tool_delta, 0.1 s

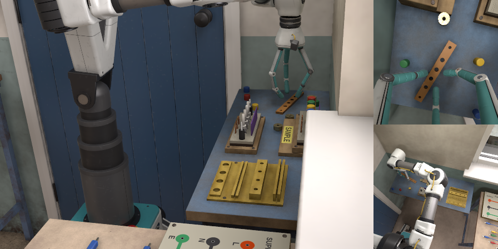R 273 537 1387, 0 100 0, -85 0 53, 40, tips 0 -26 200, 23 13 200, -22 13 200. Base. Camera 569, -3 41 91, 100 7 0

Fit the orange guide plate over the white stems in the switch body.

R500500504500501500499t500500500i500500500m500500500 B500500500
